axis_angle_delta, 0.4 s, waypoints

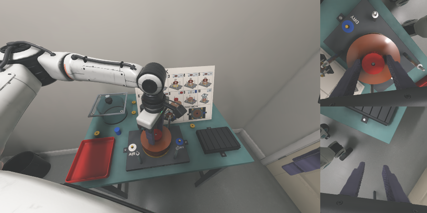R 340 -329 1032, 0 0 -100, 60 -80 0, 42. L 367 95 972, 0 0 -100, -98 21 0, 61. Base. Head 15 45. Camera 149 20 1365, 69 18 -71, 25 -97 0

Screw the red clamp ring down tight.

right position: 0.0 0.0 0.0
left position: 0.0 0.1 -0.1; rotation: 0.00 0.00 1.00 55.1
base: 0.0 0.0 0.0
